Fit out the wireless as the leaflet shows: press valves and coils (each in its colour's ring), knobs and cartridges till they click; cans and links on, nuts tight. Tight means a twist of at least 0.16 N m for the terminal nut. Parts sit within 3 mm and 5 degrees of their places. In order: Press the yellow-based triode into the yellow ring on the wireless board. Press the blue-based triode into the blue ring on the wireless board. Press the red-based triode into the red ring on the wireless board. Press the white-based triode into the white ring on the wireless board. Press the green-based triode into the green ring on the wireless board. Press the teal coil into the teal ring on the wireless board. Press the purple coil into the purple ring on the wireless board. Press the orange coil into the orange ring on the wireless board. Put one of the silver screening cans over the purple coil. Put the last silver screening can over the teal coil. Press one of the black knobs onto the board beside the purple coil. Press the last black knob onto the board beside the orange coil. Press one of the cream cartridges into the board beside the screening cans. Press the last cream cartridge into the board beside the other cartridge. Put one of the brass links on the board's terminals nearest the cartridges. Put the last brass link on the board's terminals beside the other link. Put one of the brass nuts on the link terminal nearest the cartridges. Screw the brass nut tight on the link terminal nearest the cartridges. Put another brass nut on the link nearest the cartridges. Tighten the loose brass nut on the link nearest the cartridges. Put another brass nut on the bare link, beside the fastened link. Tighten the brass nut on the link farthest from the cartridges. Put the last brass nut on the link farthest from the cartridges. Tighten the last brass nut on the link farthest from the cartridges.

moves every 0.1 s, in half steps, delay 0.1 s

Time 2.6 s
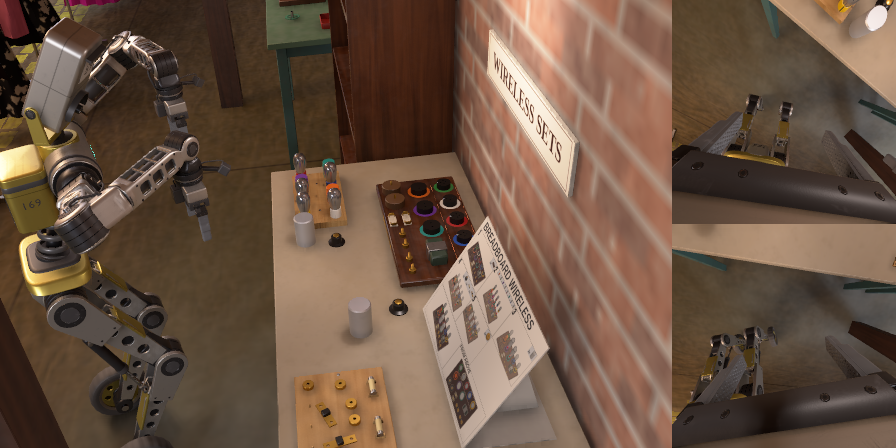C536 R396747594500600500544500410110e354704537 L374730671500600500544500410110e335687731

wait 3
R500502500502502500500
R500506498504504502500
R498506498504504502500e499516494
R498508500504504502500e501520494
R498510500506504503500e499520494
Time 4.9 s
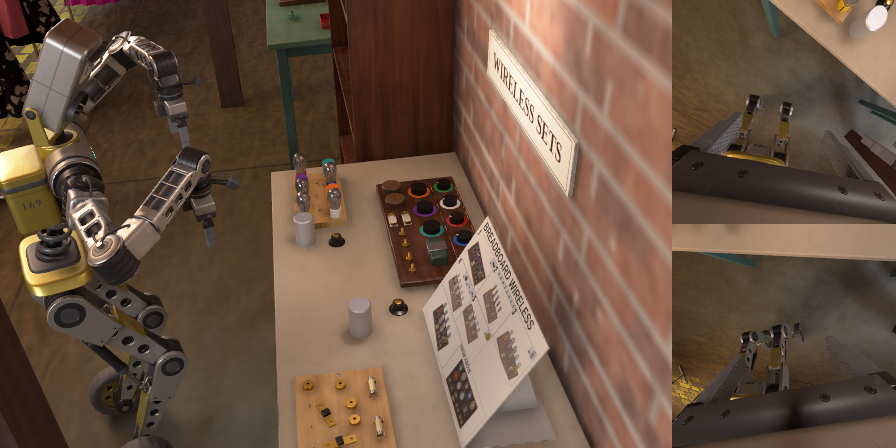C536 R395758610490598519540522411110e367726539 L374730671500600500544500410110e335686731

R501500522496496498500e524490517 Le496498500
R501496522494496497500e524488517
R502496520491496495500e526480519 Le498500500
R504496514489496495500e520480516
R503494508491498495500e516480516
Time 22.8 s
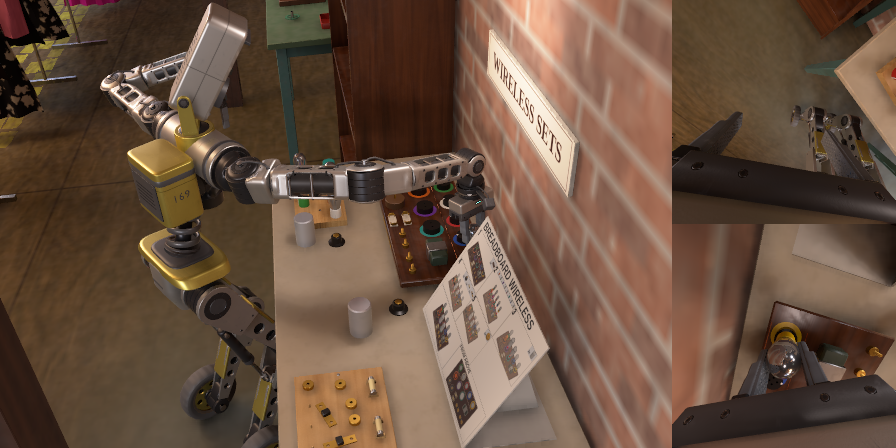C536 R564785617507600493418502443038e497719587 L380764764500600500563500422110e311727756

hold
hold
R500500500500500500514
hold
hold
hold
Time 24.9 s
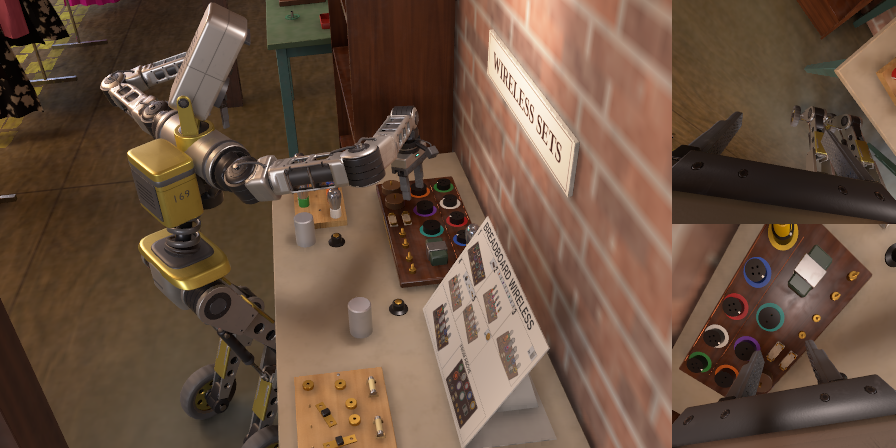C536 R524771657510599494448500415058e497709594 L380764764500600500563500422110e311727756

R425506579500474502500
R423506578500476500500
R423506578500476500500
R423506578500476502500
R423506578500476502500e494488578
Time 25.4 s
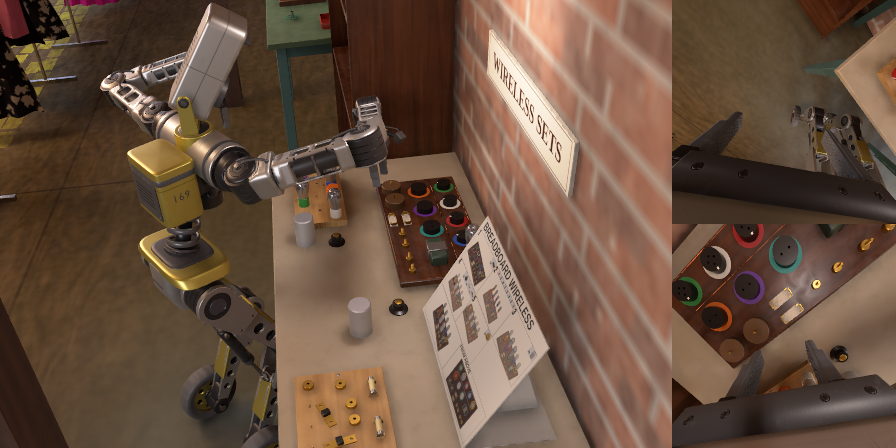C536 R503773679511599496470499405058e498706612 L380764764500600500563500422110e311727756

R425506579500476500500e489488581
R425506579502476500500e485494583
R423506578502476500500
R425506579500476500500
R428504575500476500500
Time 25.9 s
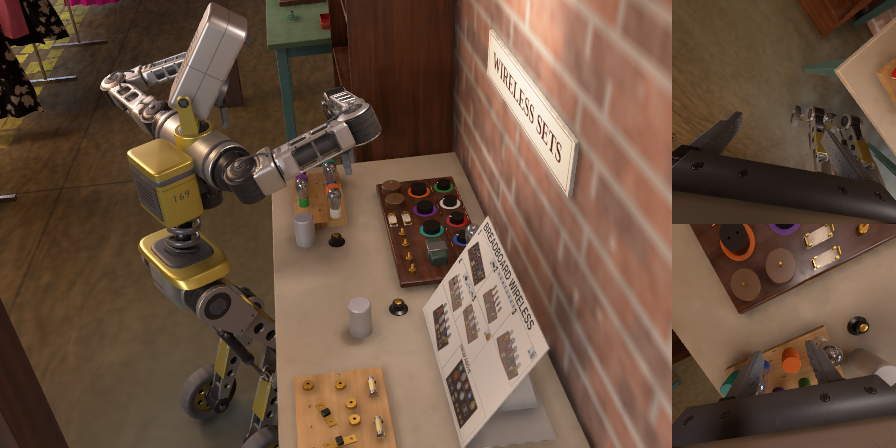C536 R481775701511599498493499400058e493705636 L380764764500600500563500422110e311727756

R433506567500480500500
R446504555500484500500
R464502536500488500500
R480502520502492500500
R493502509
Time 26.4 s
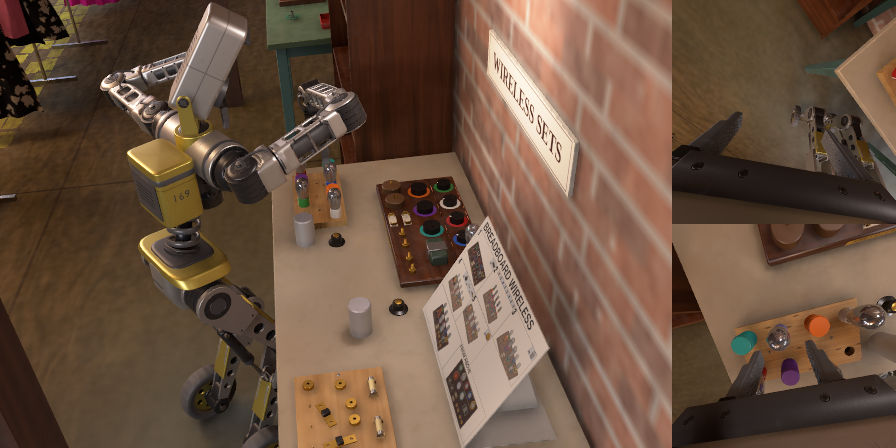C536 R467776715512599499509498400058e486706650 L380764764500600500563500422110e311727756

hold
R500500500
hold
hold
R510514501500500502500
R518532502502500502500
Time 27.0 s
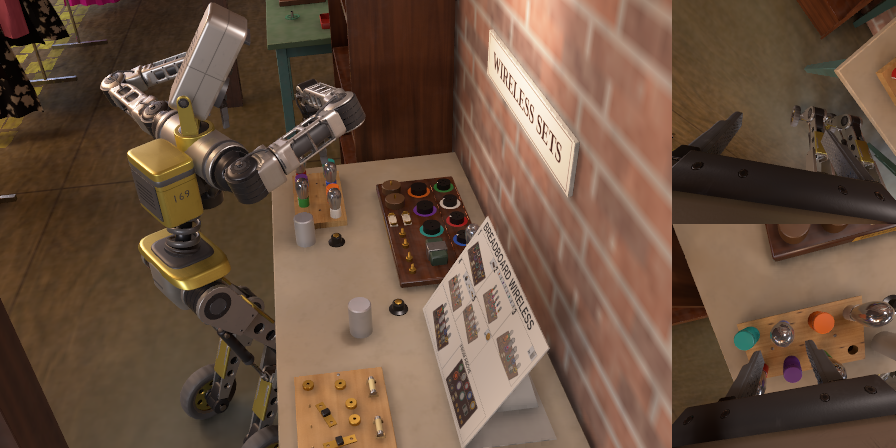C536 R466776716511599500510499400058e486707650 L380764764500600500563500422110e310727756

R518554502
R512564499e506528503
R508554501e501522506
R504534500
R500518500
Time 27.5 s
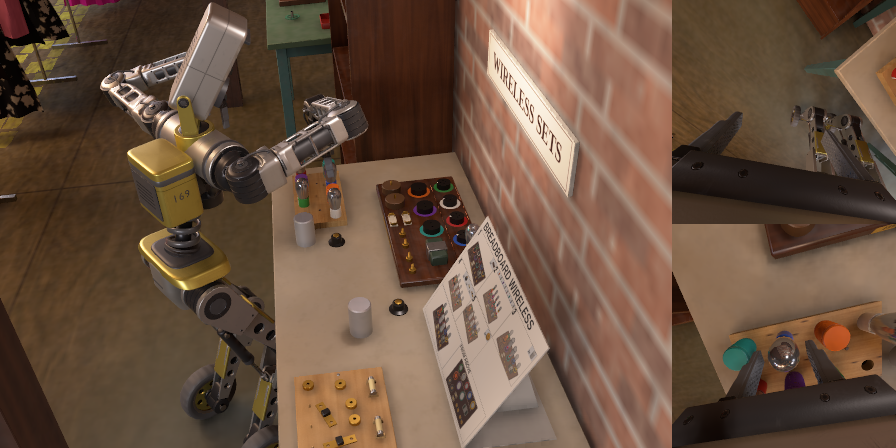C536 R470790716511599500509499400058e488714651 L380764764500600500563500422110e310727756

hold
R500500500
R500498500500500502472
hold
hold
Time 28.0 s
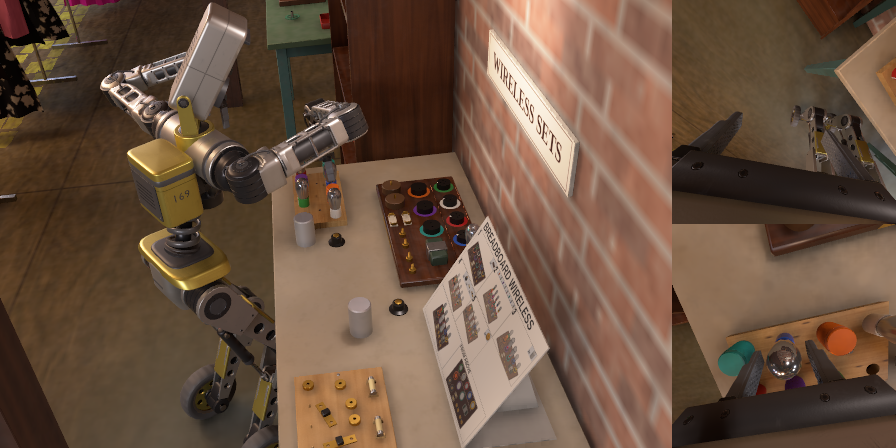C536 R470791716510600501509500400041e488714651 L380764764500600500563500422110e310727756

hold
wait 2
R500484500
R504466496
R522450482
R542446464
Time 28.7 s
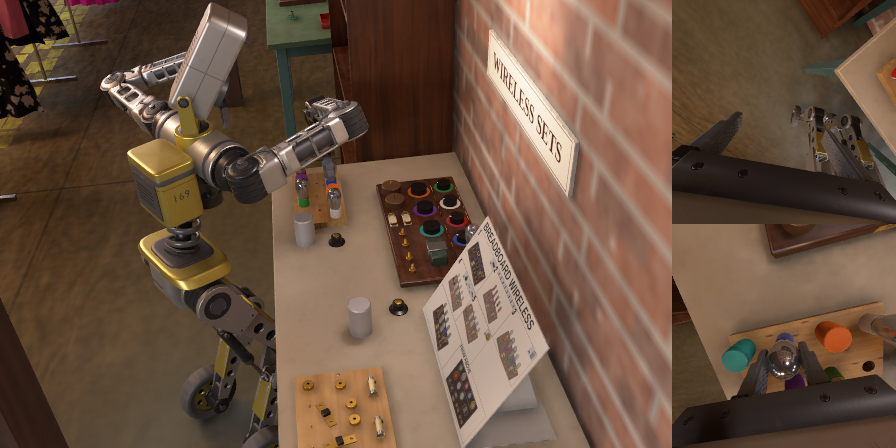C536 R471786716510600501510500400040e489711648 L380764764500600500563500422110e310727756

R562460446
R575480436
R582492432
R582494432e522496422
R580492432e516496423
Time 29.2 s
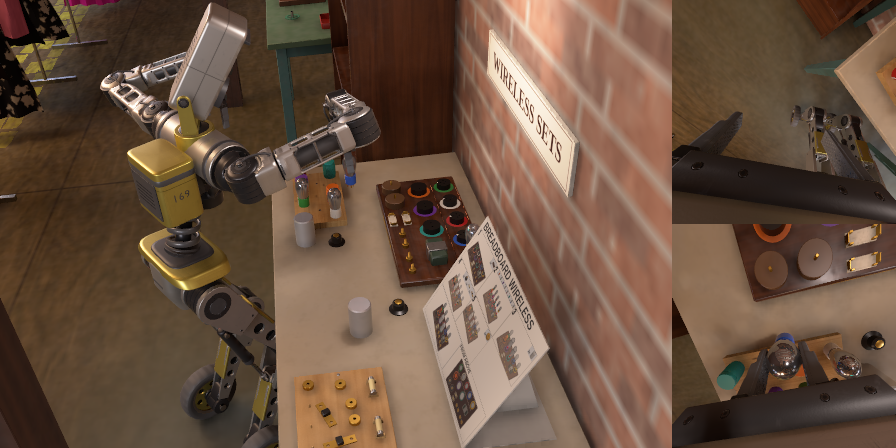C536 R493778698510600501509500400040e497708627 L380764764500600500563500422110e310727756

R580490432e512500427
R582492432
R582492432500502500500
R580492432
R582492432
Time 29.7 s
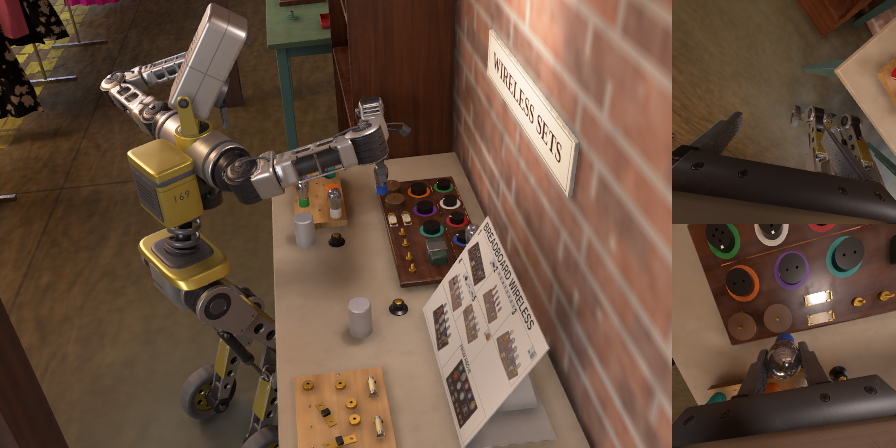C536 R513776681509600501509500400040e499710608 L380764764500600500563500422110e311727756

R582492432
R582492432e496506457
R580492432e496502465
R580492432
R580492432
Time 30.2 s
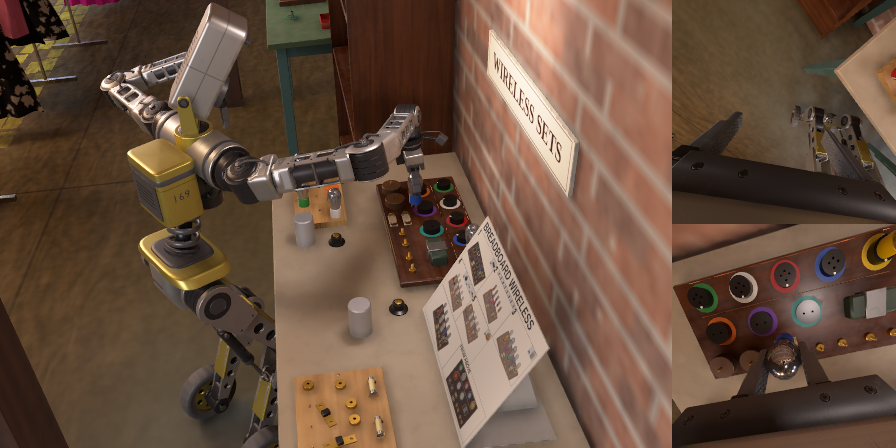C536 R537774660509600501509500400040e498712596 L380764764500600500563500422110e311727756

R582492432
R582492432
R577496434
R564514446
R548532461
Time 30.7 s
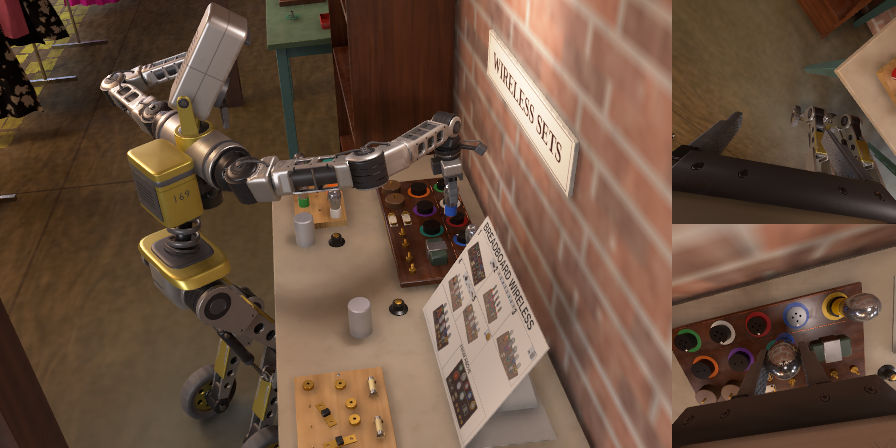C536 R558774642509600501509500400040e498716595 L380764763500600500563500422110e310727756

R526534481
R509526495
R500514500
hold
hold
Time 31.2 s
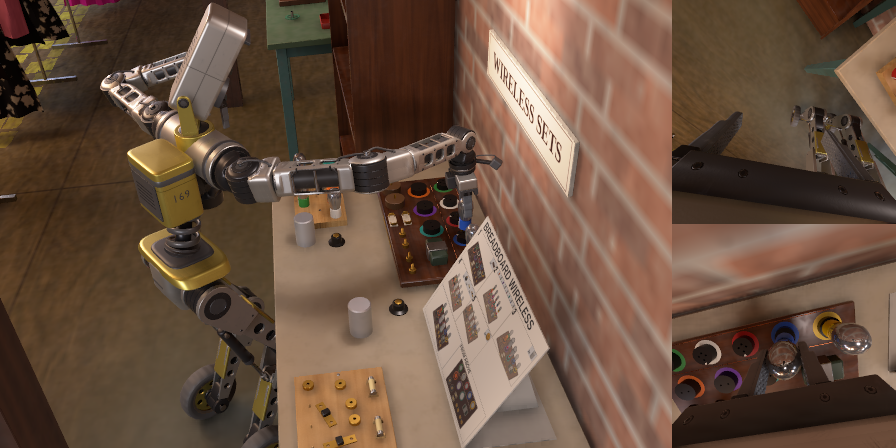C536 R562779639510600501509500400040e499719596 L380764764500600500563500422110e311727756

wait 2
R500502500
R500504500
R498508500
R498510500
R500510500
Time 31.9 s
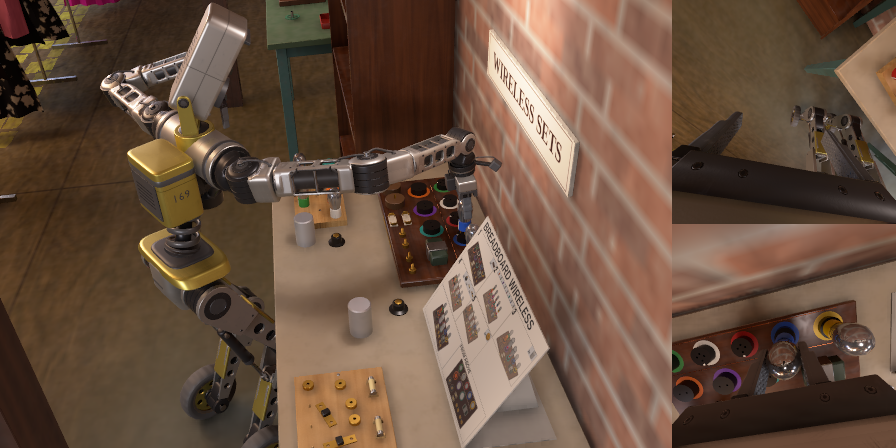C536 R562781639510600501509500400040e499719595 L380764764500600500563500422110e311727756

R500510500
R500510502
R500510500
R500512500
R500512500
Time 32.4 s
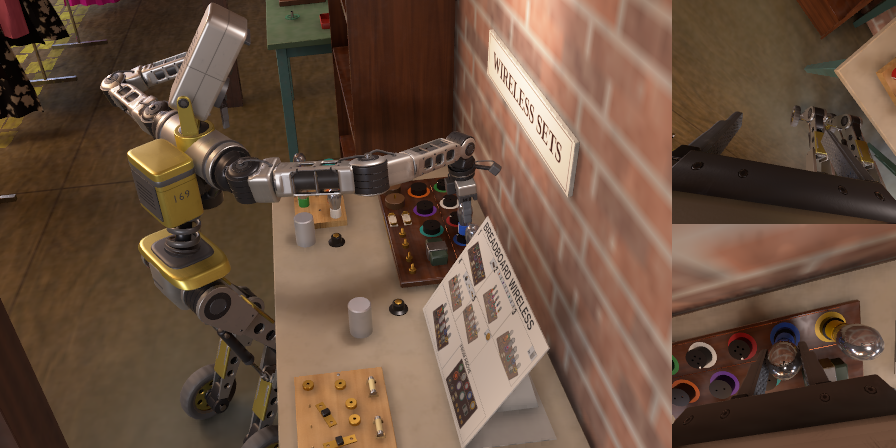C536 R562785639510600501509500400040e499720596 L380764764500600500563500422110e311727756

R500510500
R500512500
R500516500e500500502
R500520500e500500502
R500526500
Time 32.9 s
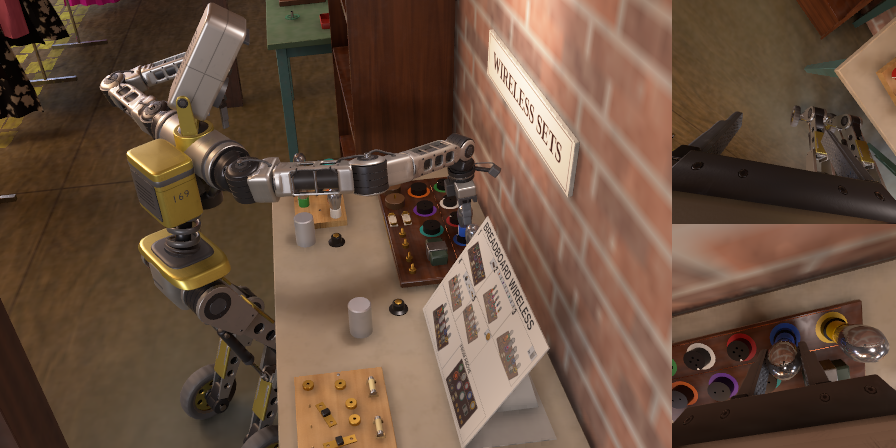C536 R562785639510599501509500400040e499720596 L380764764500600500563500422110e310727756

R500530500
R500534500
R500538500
R502504500500500502500
hold
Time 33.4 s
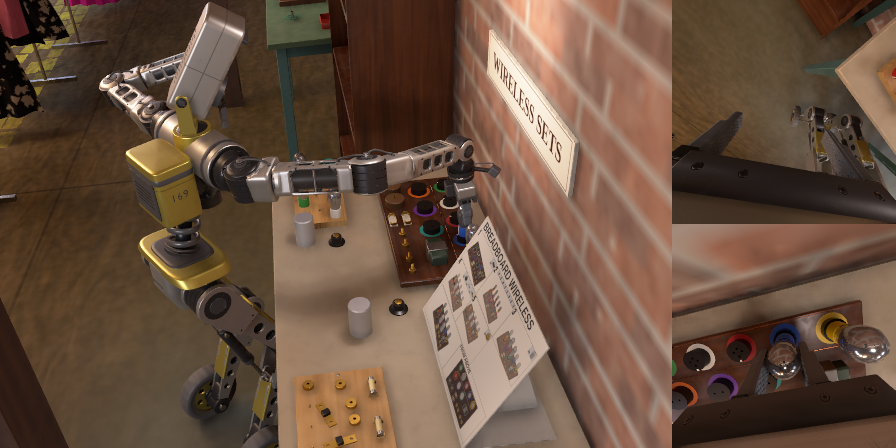C536 R562785639510600501508500400040e499720596 L380764763500600500563500422110e310727756

hold
hold
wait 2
R500500502
R500496502
R500494502
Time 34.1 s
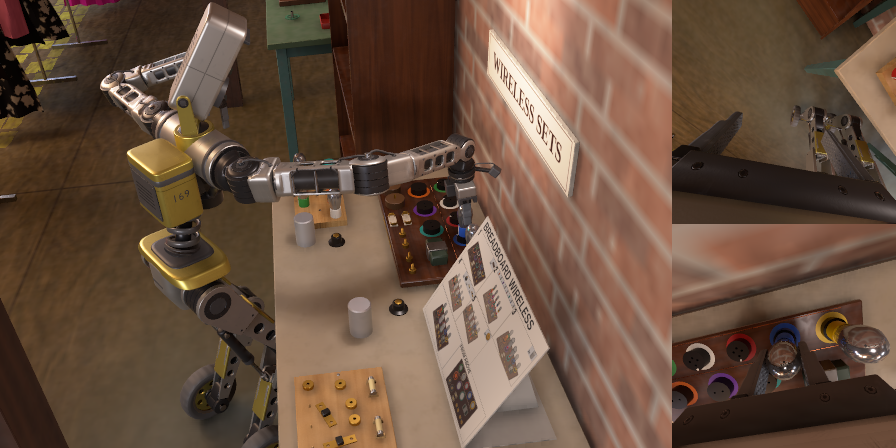C536 R562785639510600501508500400040e499720596 L380764764500600500563500422110e310727756

hold
hold
R500498500
hold
hold
hold
R500500500
hold
hold
hold
R500500500500500500512
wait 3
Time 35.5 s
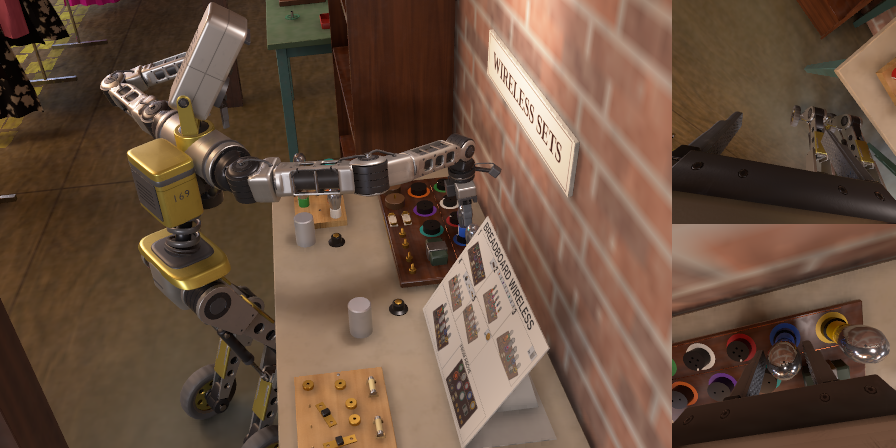C536 R562785639510600501508500400052e499720596 L380764764500600500563500422110e310727756

R500496500
R500480500
R498460502
R491434507
R480418516500498500506
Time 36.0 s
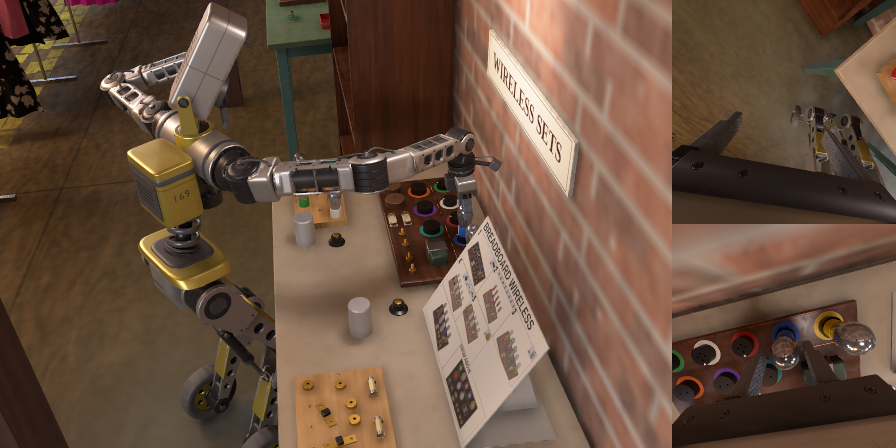C536 R561776640510600501509500400052e499717595 L380764764500600500563500422110e310727756

R460424532
R439444546498498500500
R426472556498498500500
R421496562500496500500
R419508564e499488508
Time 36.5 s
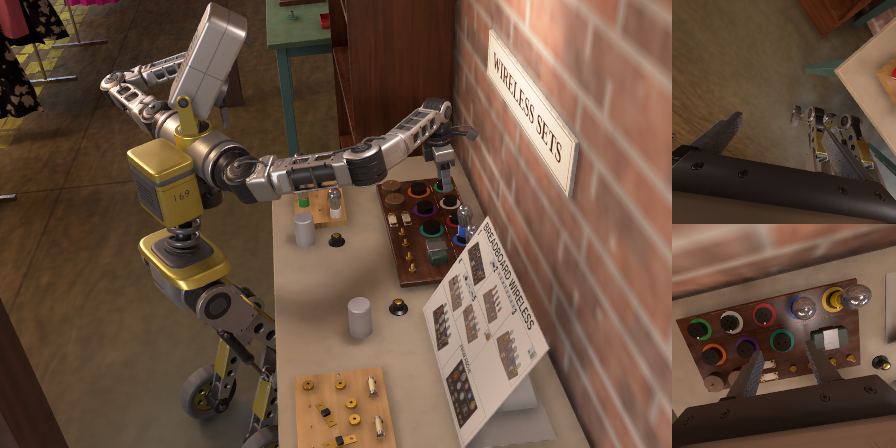C536 R544764653511599500511499401058e497711593 L380764764500600500563500422110e310727756

R417510566502496502500e500486516
R417508566500496502500
R417510564500496502500
R417510564500496500500
R419510564500496500500
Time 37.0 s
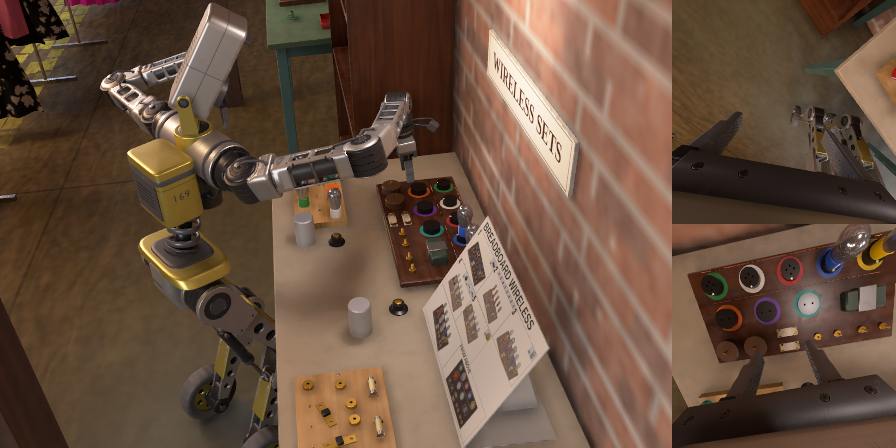C536 R519767673511599501515499401058e498708600 L380764764500600500563500422110e311727756

R419510566502496500500e501486546
R417510564502496502500
R417508564500496502500
R419510564500496500500
R419510564
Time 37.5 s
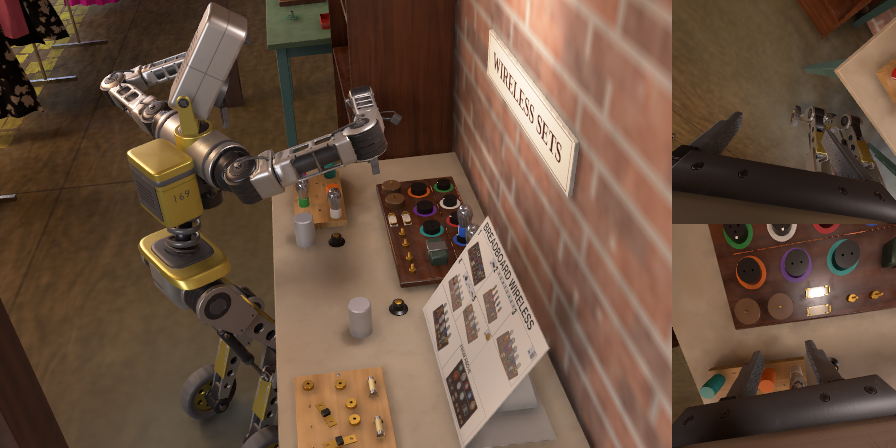C536 R496770690511599501518499402058e498706617 L380764764500600500563500422110e311727756

R417510564500496500500
R419510566e482492577
R419510566502496500500e476490578
R417508564502496500500
R419508564500496500500
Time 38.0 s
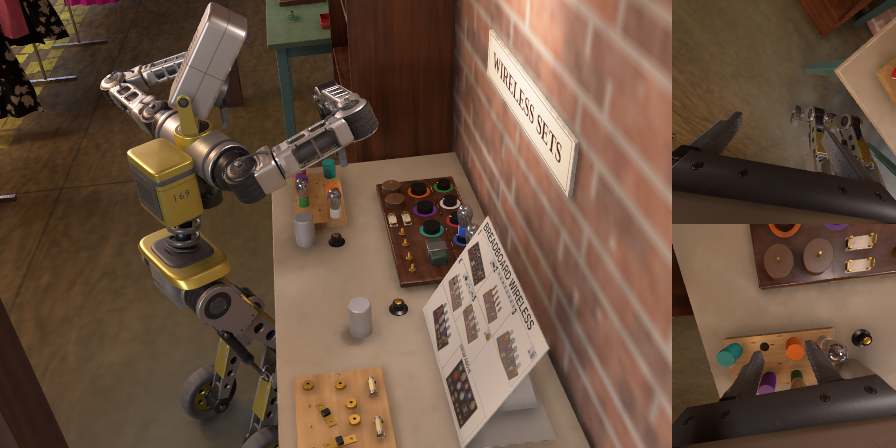C536 R475772707511599502521499402058e492704638 L380764764500600500563500422110e310727756

R419510564500496500500
R419510564502496500500
R417508564502496500500
R419510562500496500500
R428510557500496500500
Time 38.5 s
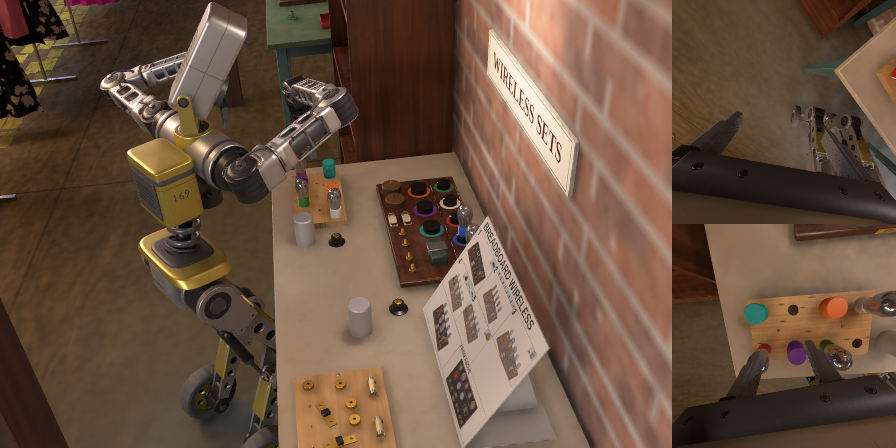C536 R452775724511599502525499403058e479707660 L380764764500600500563500422110e310727756

R441506546
R460504532502498502500e465502530
R476502520
hold
R496500502
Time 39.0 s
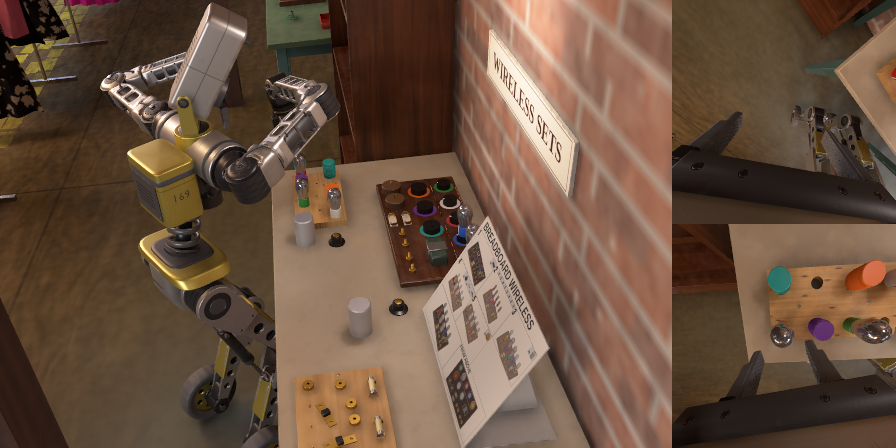C536 R442776732510599502526500404058e470708668 L380764764500600500563500422110e311727756

hold
hold
hold
R506510501
R512520503
R516536504
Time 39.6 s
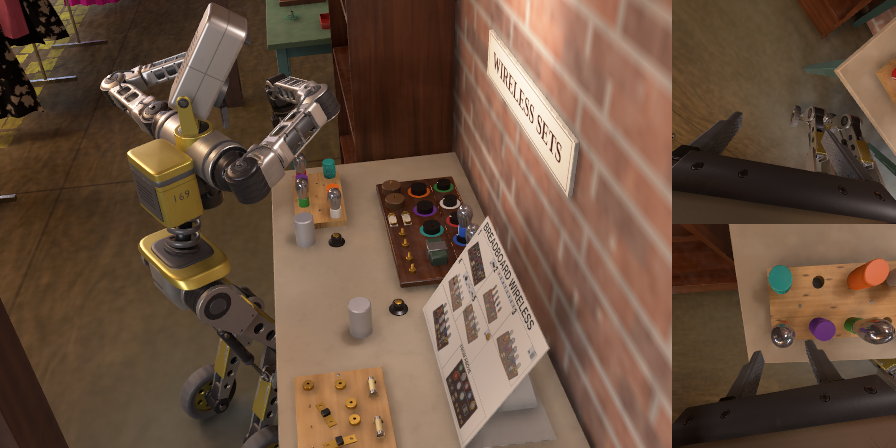C536 R443778732510599502526500404058e470709668 L380764764500600500563500422110e311727756

R516550504
R512552503
R506546503
R502534500
R502522500
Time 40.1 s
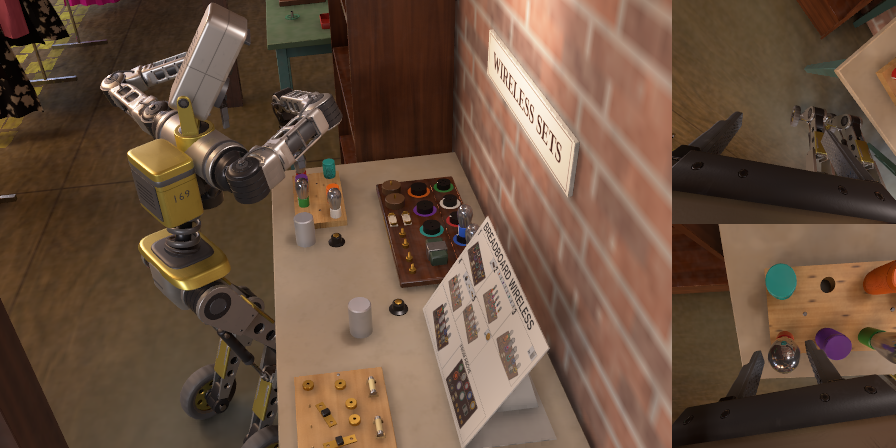C536 R446790733510599502526500404058e471716669 L380764764500600500563500422110e311727756

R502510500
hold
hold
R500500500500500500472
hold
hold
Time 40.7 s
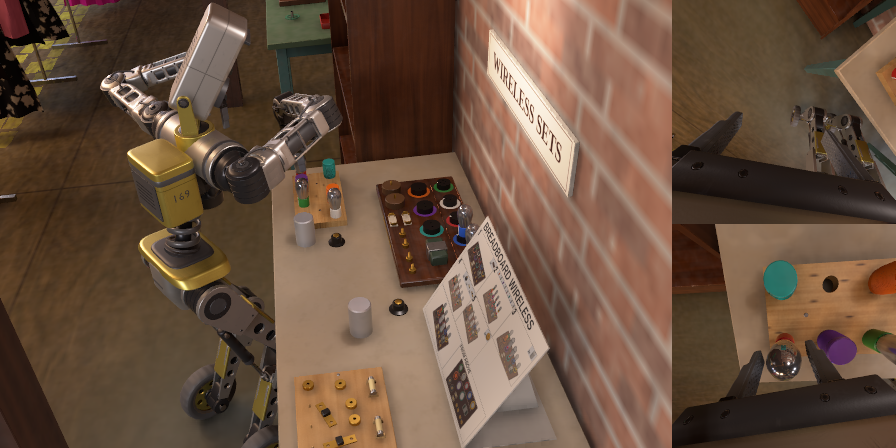C536 R446792733510599502526500404040e471717669 L380764764500600500563500422110e311727756

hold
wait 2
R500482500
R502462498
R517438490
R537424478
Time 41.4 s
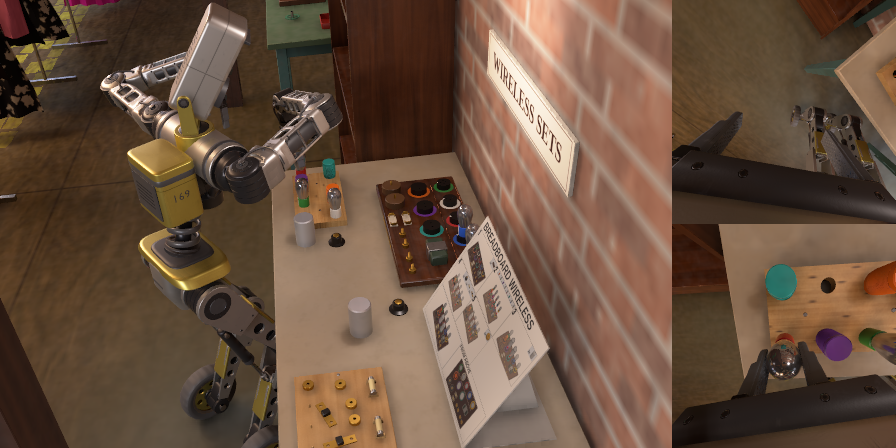C536 R448784732510599503527500404040e473713667 L380764764500600500563500422110e311727756

R560436462500500500500
R580462448
R590484443
R593494441
R593498441e544492428
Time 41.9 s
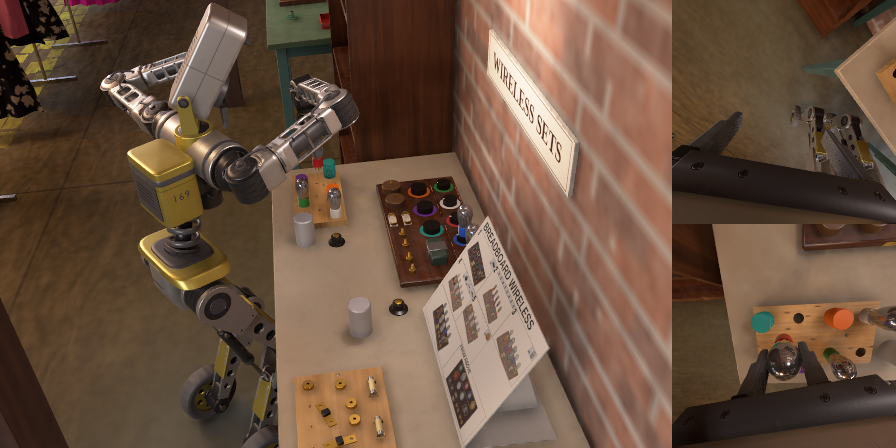C536 R467774720510599503527500404039e487707650 L380764764500600500563500422110e310727756

R593498441
R593498441
R593498441
R593498441
R593498441
